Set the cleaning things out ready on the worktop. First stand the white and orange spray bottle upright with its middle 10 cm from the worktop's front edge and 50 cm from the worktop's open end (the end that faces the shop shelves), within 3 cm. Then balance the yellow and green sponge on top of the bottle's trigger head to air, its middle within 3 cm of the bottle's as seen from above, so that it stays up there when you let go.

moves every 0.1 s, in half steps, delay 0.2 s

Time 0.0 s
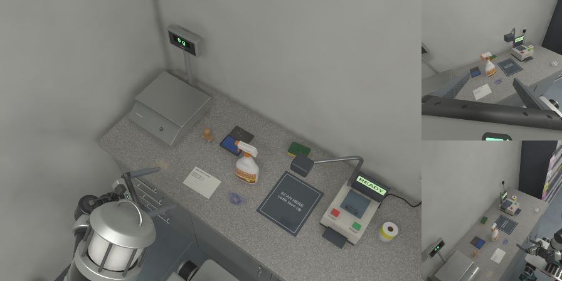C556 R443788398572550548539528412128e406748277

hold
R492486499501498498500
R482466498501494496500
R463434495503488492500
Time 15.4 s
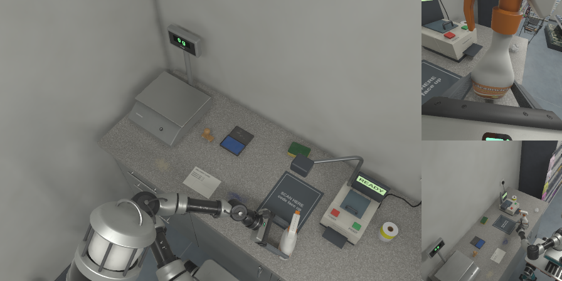C556 R556873373575559471464500407103e422796382

hold
R500496500
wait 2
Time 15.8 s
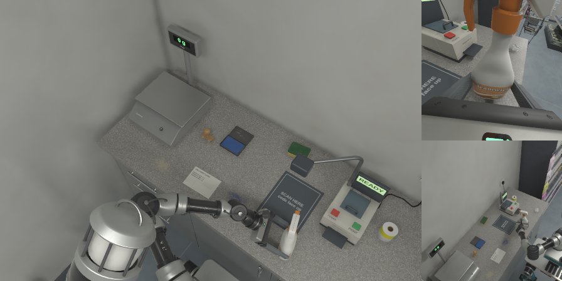C556 R556873373575559471464500407103e422796382

hold
R498496499
hold
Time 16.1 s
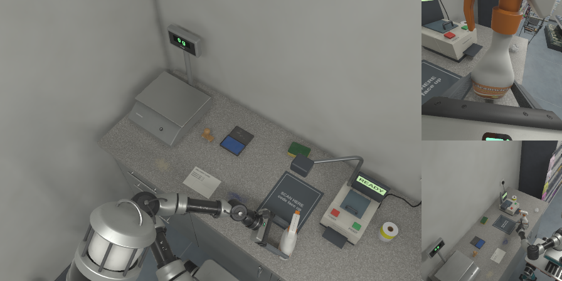C556 R556873373575560471464500407103e422796382

hold
hold
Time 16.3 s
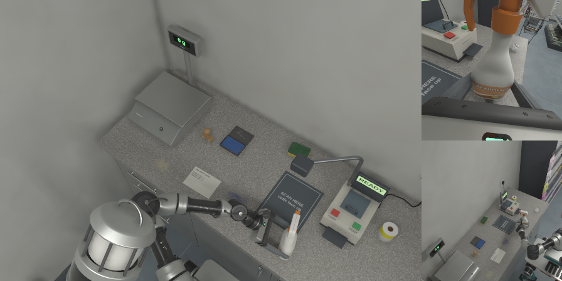C556 R556873373575560471464500407103e422795382

R500500500500500500525
hold
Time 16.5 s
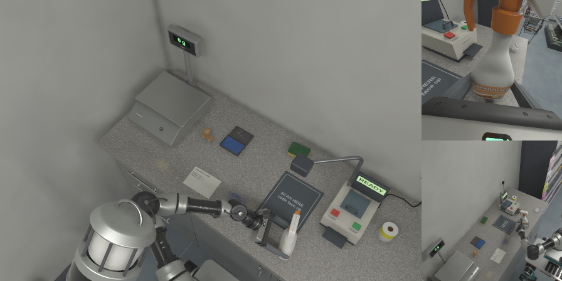C556 R556873372575560471464500407103e422795382

hold
hold
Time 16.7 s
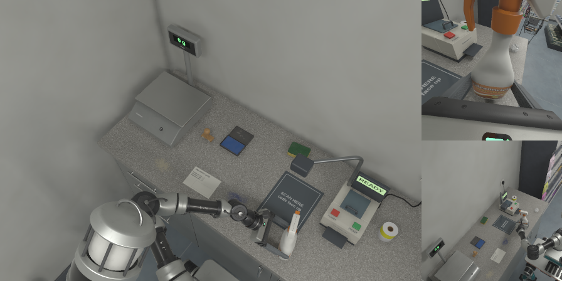C556 R556873372575560471464500407103e422795382

R495502502
R478500507
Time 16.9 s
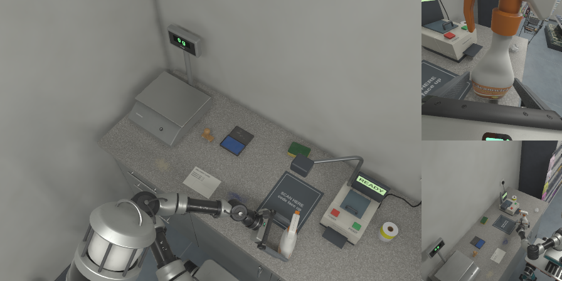C556 R556873372575560471464500407128e422795382

R455496518
R425490532
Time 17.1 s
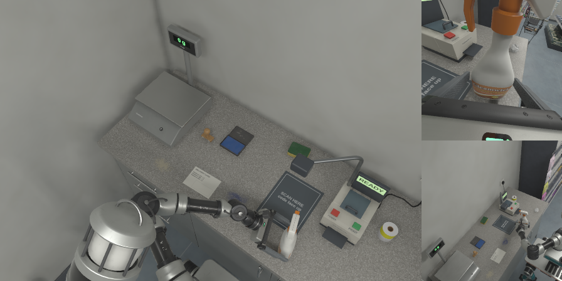C556 R556873373575560471464500407128e422795382

R406484549499496497500e410524442
R410484572499484497500e412522438
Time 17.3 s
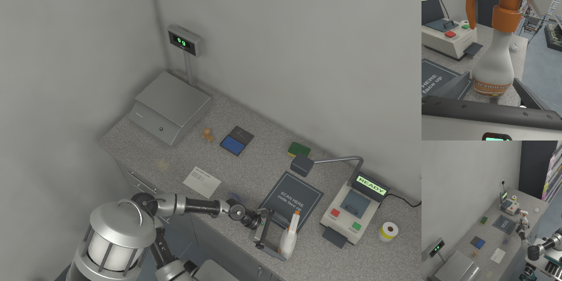C556 R553873373575560471464500407128e420796381

R428488593498472495500e430518447
R455494607499462496500e454506462
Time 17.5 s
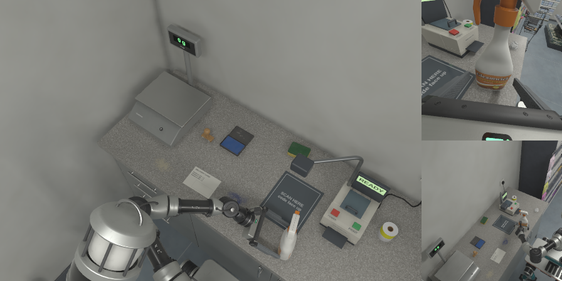C556 R546872377575560472465500406128e413797377

R476500615499456496500e476498479
R488504615499452496500
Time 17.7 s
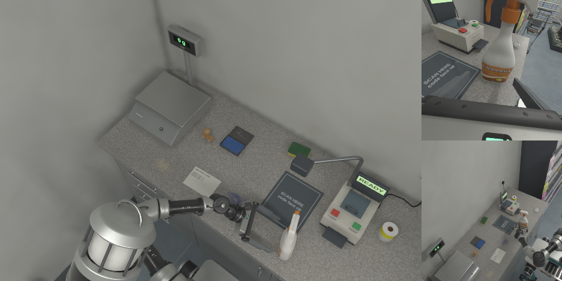C556 R540870383577559476471500404128e407799372

R496504616499450496500
R503504616500450494500
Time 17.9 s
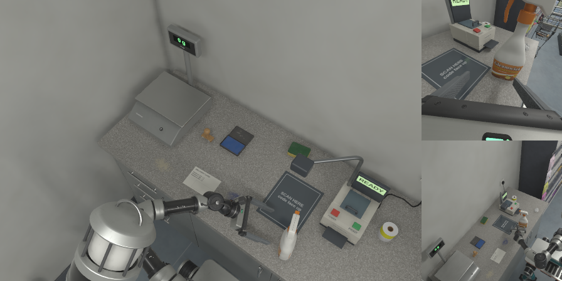C556 R537870392580557485482500402128e404799370

R512504615500450494500
R522506616501450496500
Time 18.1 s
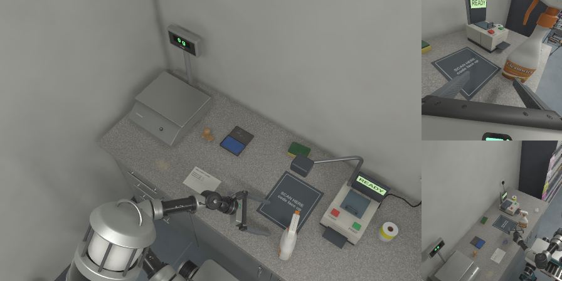C556 R536871401583556496495500400128e404798369

R532506618501450496500
R543506617503450499500
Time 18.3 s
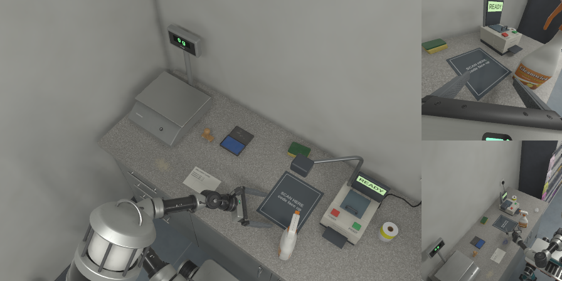C556 R538871413583555510512499401128e408794372

R551504618503450499500
R563504619503448499500e657416553
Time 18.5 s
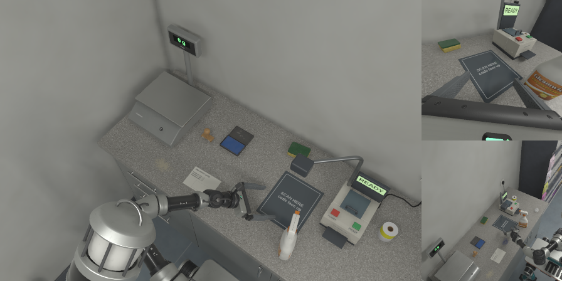C556 R540872422582554521525499403128e415789376

R572504619503448499500
R578504620502448501500
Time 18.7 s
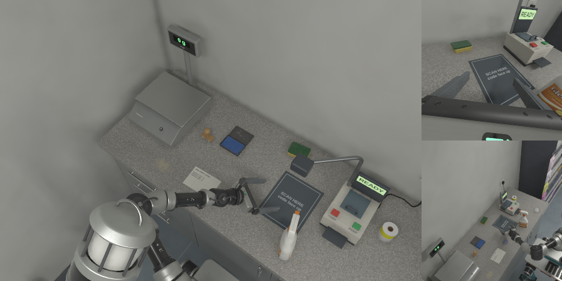C556 R543872429579554529535499406128e420786378

R580502618502450501500
R582502619502450501500
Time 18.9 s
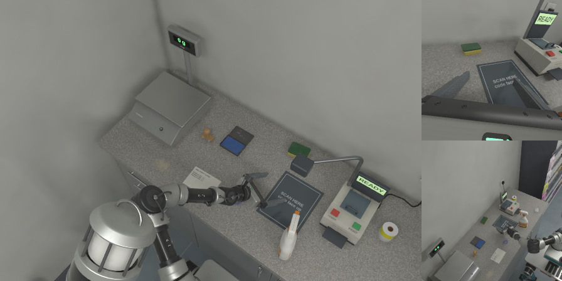C556 R549873438575553540547499412128e432780382

R581502617502450501500
R581502612502450501500
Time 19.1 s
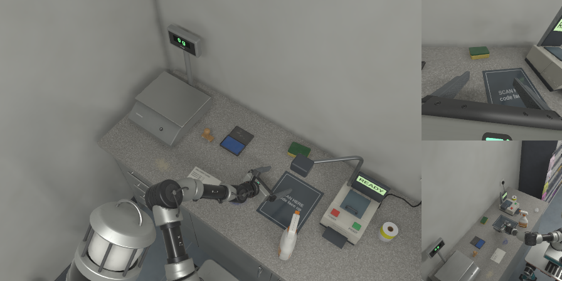C556 R555873448569553549559499419128e447776385

R576502602502452501500e686502485
R564502583502460501500
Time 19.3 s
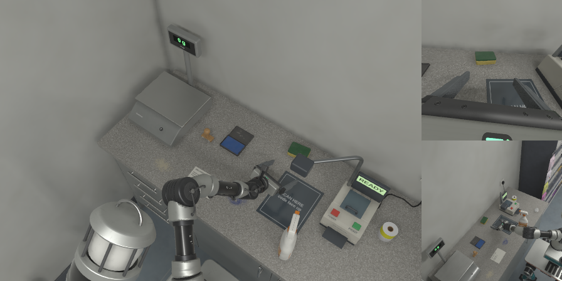C556 R561874457562553558569499428128e461775386

R548500560502470501500
R531500539
